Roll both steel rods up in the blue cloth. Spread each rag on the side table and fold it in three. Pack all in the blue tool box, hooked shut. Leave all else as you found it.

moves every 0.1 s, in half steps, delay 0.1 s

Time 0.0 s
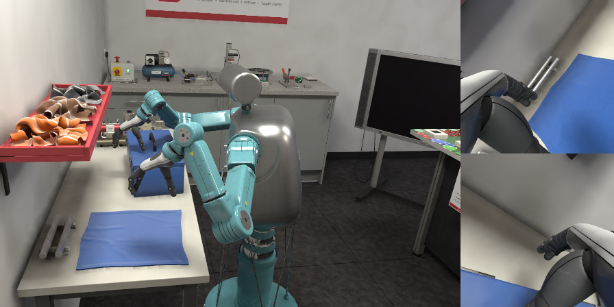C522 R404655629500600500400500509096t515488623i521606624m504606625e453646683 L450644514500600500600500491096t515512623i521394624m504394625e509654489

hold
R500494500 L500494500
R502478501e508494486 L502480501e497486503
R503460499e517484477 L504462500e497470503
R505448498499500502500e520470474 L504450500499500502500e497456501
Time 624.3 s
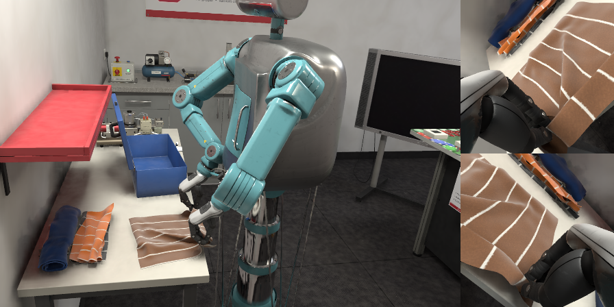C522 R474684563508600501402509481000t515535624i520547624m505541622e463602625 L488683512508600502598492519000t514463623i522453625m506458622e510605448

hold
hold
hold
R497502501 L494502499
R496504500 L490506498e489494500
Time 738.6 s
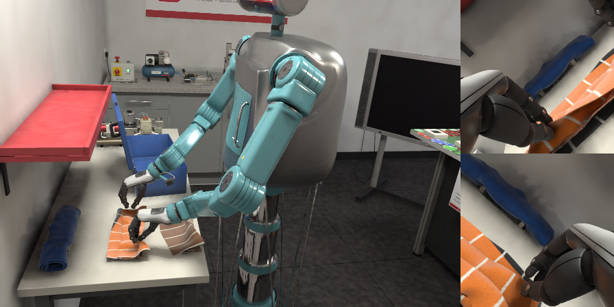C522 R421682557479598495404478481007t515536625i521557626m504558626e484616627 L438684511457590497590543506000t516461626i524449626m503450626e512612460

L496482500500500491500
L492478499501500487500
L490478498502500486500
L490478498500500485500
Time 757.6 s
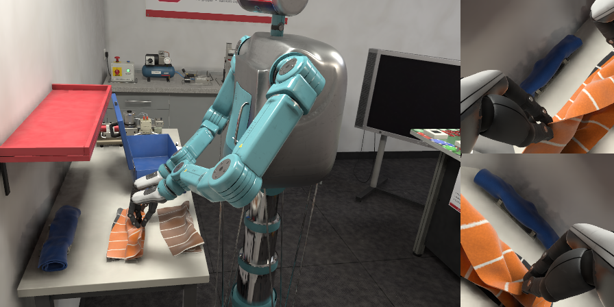C522 R431679550477597495405476478000t515539625i520548625m505549627e491620624 L441668508483598501598517498000t516461625i524449626m503450626e507599447

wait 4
Ri500489495
hold
hold
hold
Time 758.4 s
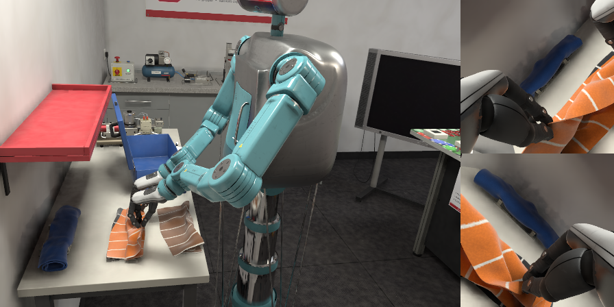C522 R431679550477597495405476478000t515540625i521547625m505549627e491620624 L441668508483598501598517498000t516461625i524449626m503450626e507599447

R501496503
R499490506 L499498502500498500500
R499486513 L497496503500496500500
R498482514 L496496505500496500500
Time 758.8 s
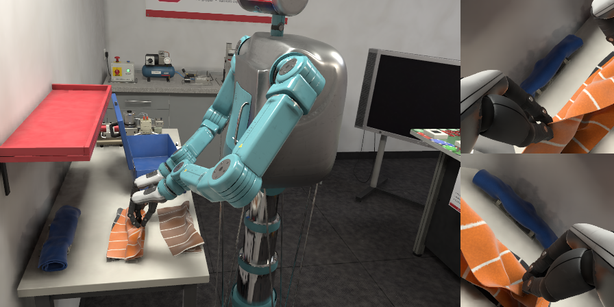C522 R431678551477597495405476478000t515540625i521547625m505549627e491619625 L441668509483598501598517499000t516461625i524449626m503450626e507599447

R497478516 L495496502500496500500
R495476515500498500500e490488524 L495494502500496500500e489496506
R494474515e488488523 L492492503498494499500
R492474514e488490521 L490490502
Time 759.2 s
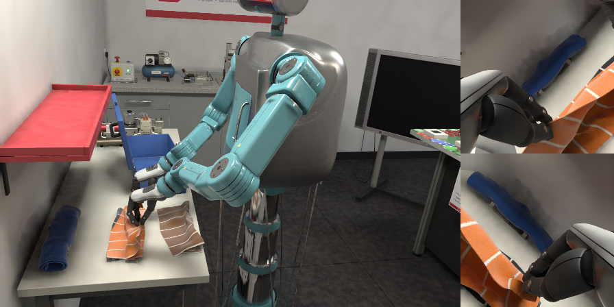C522 R430673554477597494406476477000t515540625i521548625m505548626e490618630 L440667509483598500598517502000t516461625i524449626m503450626e506599448

R492474514501498498500 L488488501500496500500
R489474515 L487486499500496500500
R486474511501498498500 L487486501500494500500
R483474510502500496500 L485484500
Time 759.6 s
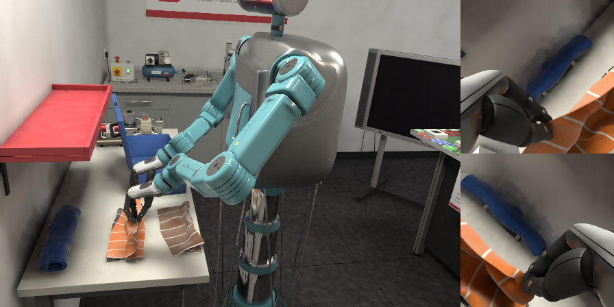C522 R428667557478597495406477476000t514540625i521548625m505547626e488616634 L437664509483599499598517505000t516461625i524449626m503450626e504599449

R481474509502500496500 L482484501500496500500
R480476506502498496500 L480484500500496500500
R478478506500498496500 L478486499500496500500
R479480504500500496500 L476488500
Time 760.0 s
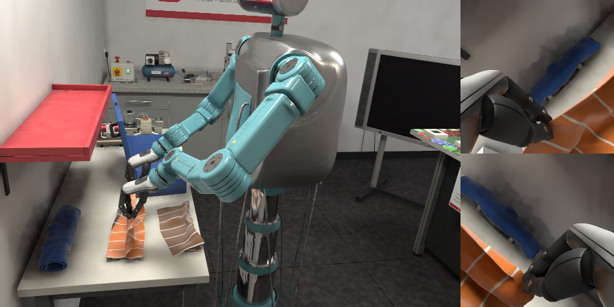C522 R424662558480598495405480475000t514540625i521548625m505548626e484613635 L433661509483599498598517509000t516461625i524449626m503450626e502598450

R479482502 L474490499499498502500
R482486501501500498500 L478492499
R486492502501500498500 L485496500
R490494502501500498500 L489496500
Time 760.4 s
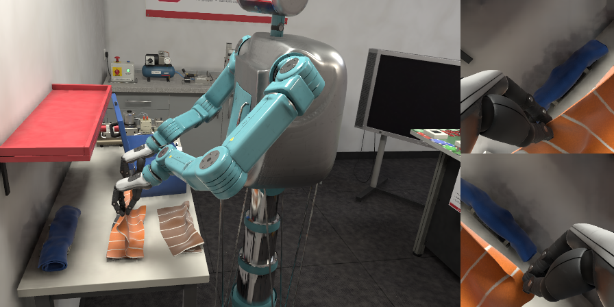C522 R420659559482598495405482475000t514540625i521548625m505547626e481611635 L429659509482598498598518510000t516461625i524449626m503450626e499597452

hold
hold
hold
hold
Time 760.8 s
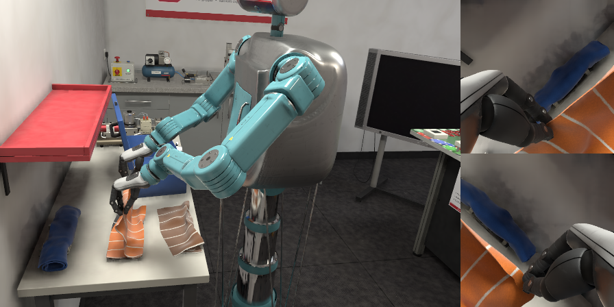C522 R420658559483598496405482475000t514540625i521548625m505548626e480611635 L427659509482598498598518510000t516461625i524449626m503450626e499597452

hold
hold
hold
hold
R498500499 L498500499
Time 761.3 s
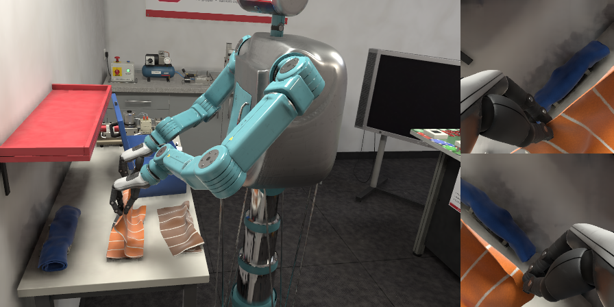C522 R420658559483598496405482475000t514540625i521548625m505548626e480611635 L428659509482598498598518510000t516461625i524449626m503450626e499597452

R492500499 L492502499
R486502498500502500500 L485504500
R477506498499502502500 L477506498501498503500e487494510
R469510497498502504500 L469508497e485494513
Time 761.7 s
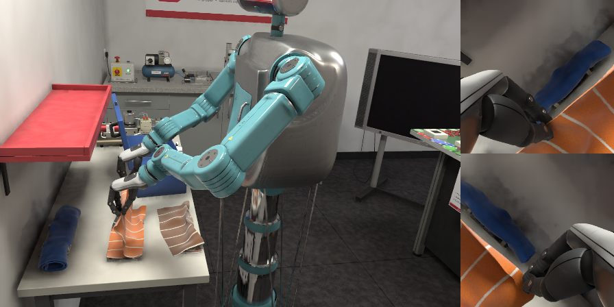C522 R418659559483598496405482476000t514540625i521548625m505547626e480611634 L425659509482598498598518510000t516461625i524449626m503450626e498597453

R464512497498502504500 L464512497501500503500
R462514496498504504500 L462516496500500504500
R464518497499504506500 L464518497499500506500
R466520498499504508500 L467520496499500508500
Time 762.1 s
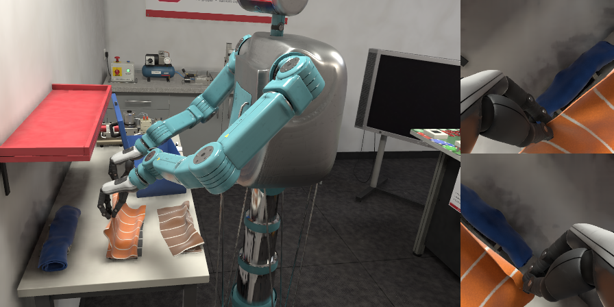C522 R410661558480598495405479478000t514540625i521548625m505548626e478611631 L418662508480598498597521511000t516461625i524449626m503450626e496597456

R469526497498502510500 L469524497500500511500
R469530497497502512500e498504479 L469528497499500513500
R470532498497504512500e499506478 L470530498499500513500
R472534499497504512500 L473532497499500513500
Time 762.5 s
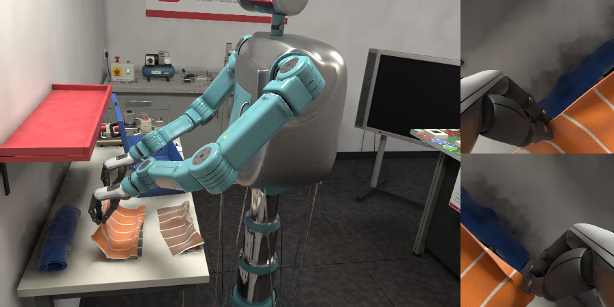C522 R403667558473596494406472480000t514540625i521548625m505547626e478612627 L410667508472596497596528510000t516461625i524449626m503450626e495599462

R477536498496502514500 L477534498499500513500
R481536498498502514500 L478536499498500514500
R483538499497502516500 L481538498500500515500
R485538500497500516500 L484538497499500517500
